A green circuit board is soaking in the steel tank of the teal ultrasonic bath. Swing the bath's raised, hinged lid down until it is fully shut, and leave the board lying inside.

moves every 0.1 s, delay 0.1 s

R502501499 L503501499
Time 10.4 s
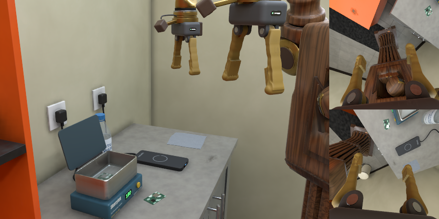C517 R514537465502600500461501592100e575447432 L535528376500600499461501592100e606448351

R495501501501497501500
R482503502503493503500
R465506504504489505500
R449509506505486506486 L502501500
R439512507506484507500
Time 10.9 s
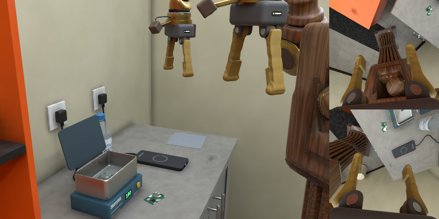C517 R507538466499600503454497589097e572447434 L535527376500600499461501592100e607448351

R434514508507483507482e439525509
R432515508507482508500e438530508
R432517508507482508482
R433520509506482508500
R434523509506482508482
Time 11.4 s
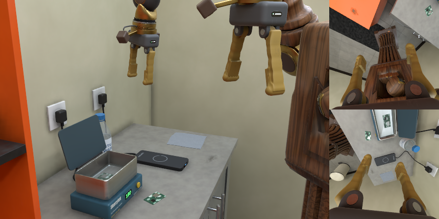C517 R479544469489599510435485574058e554453438 L535528376500600499461501592100e607448351

R436528510507482509500
R438532510507482509482
R445537510507482509500 L502500499
R453540509506482509500
R465539509506483508500
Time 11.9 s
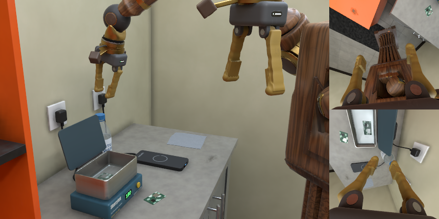C517 R453556473476596514420472554030e537465446 L535528376500600499461501592100e607448351

R475535507506484508500
R486525505505488506500
R494514503
hold
R502502500
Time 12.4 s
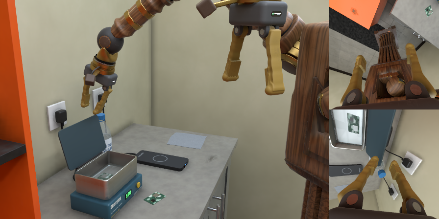C517 R444568475466593515415463538030e529474451 L535528376500600499461501592100e607448351

hold
hold
hold
hold
R504499500
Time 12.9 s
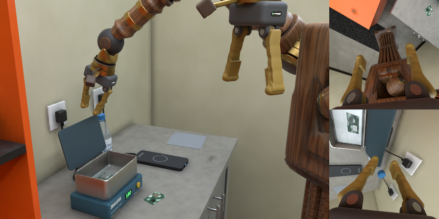C517 R444568475466593515415463537030e528474451 L535528376500600499461501592100e607448351

hold
R504499499
hold
hold
hold
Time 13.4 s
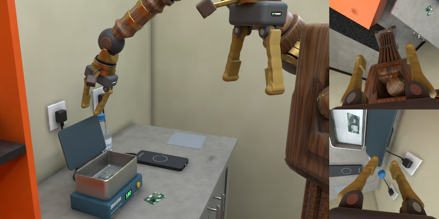C517 R444568475466593515415463537030e529474451 L535528376500600499461501592100e607448351

hold
R499508503e483526495
R496517504e479533497
R498527503e477536497
R502531501e480534497
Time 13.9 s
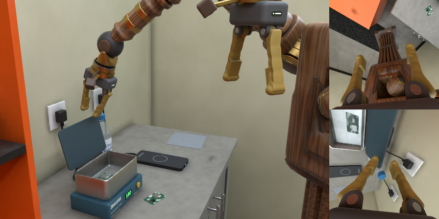C517 R443571475466593515415463537030e527475451 L535528376500600499461501592100e607448351

R507528498e483529496
R511521497500500501500e487524494
R514509495500500502500
R517501494501500502491
R521495491501500504500
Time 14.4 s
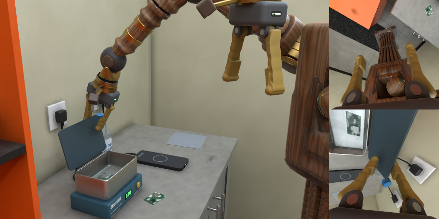C517 R446580474465593515415462537030e525479451 L535528376500600499461501592100e607448351

R526494489502500506500
R531496487503500508500
R534499487505500510500
R535504487506500512500
R534508487506500514500
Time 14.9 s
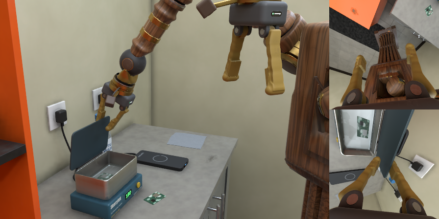C517 R456579469456588519419452535021e531472447 L535528376500600499461501592100e607448351

R532514488507500515500
R530519489507501516500
R527524490508500517500
R524526491509500518500e481540467
R521527492509500519500e480548465
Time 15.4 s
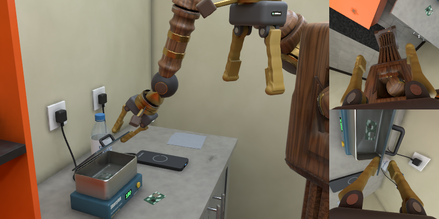C517 R467585464438574526432433530021e532472440 L535528376500600499461501592100e607448351

R520526494508500518500
R518522495506500513500
R515518496
R512515497
R509514498
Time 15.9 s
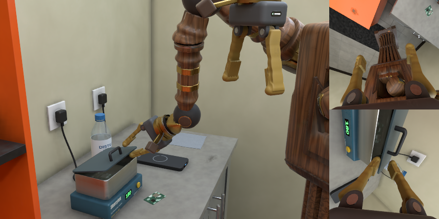C517 R474595462426559532446419524021e526487430 L535528376500600499461501592100e607448351

R506512499
R503509499
R502507500
hold
R501503500
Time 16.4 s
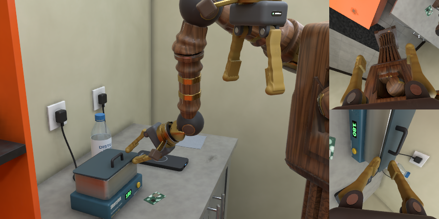C517 R476599461426559532446419523021e524492428 L535527376500600499461501592100e607448351

R501503500
hold
R501502501
R501502501
R501502501
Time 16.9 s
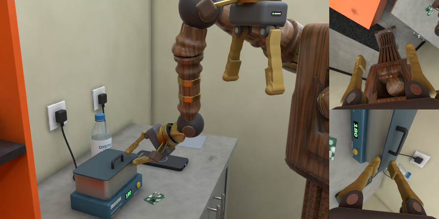C517 R476600461426559532446419523021e524493428 L535528376500600499461501592100e607448351

R501502501
R501503501
hold
hold
hold
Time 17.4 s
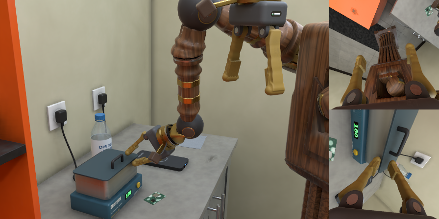C517 R475601461426559532446419523021e524494428 L535528376500600499461501592100e607448351

hold
hold
hold
R502500501
hold
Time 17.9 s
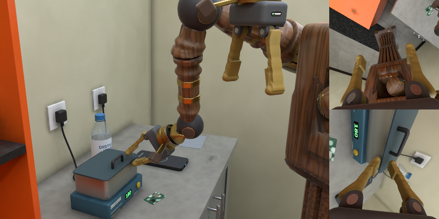C517 R475601461426559532446419523021e524494428 L535528376500600499461501592100e607448351

hold
R507500499501500501506
R513497496501500501539
R523489491
R531477488500500500540
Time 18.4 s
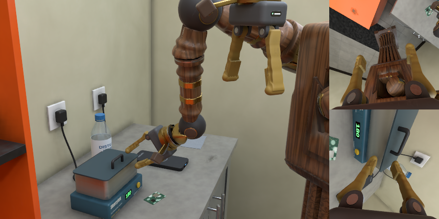C517 R477600460425558532447419523046e524494427 L535528376500600499461501592100e607448351

R538463485500501500540
R541454483500501500525e533457483
R538452485
R532458488e531460495
R522472493e520474500
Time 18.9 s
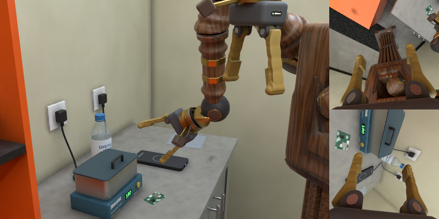C517 R491584454425558532447419523100e535480421 L535528376500600499461501592100e607448351

hold
L502501500
hold
hold
hold
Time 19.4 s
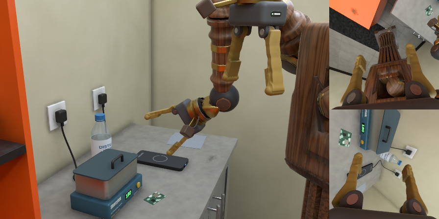C517 R495579453426558533447419523100e540473422 L535528376500600499461501592100e606448351

hold
hold
hold
hold
hold
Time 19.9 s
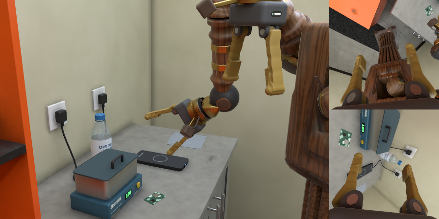C517 R495579453426558533447419524100e540473422 L535528376500600499461501592100e606448351

hold
hold
hold
hold
hold
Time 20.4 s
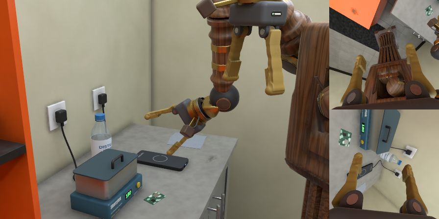C517 R495579453426558533447419524100e540473422 L535528376500600499461501592100e606448351

hold
hold
hold
hold
hold
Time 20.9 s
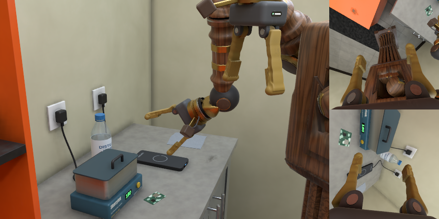C517 R495579453426558533447419523100e540473422 L535528376500600499461501592100e606448351

done
